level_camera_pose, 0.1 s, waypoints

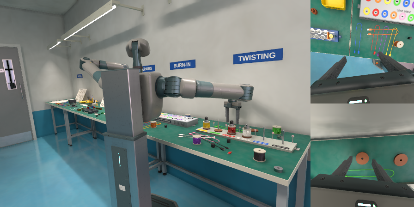R 602 415 1410, 0 100 0, 50 0 -86, 78. L -287 173 1711, 0 100 0, 85 0 -53, 128. Base. Camera 456, -1 16 99, 100 6 0
R650604602500600500550500414078 L428543678500600500585500447128 B500500500

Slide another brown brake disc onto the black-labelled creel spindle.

R650605602500600500551500414078 L429543678
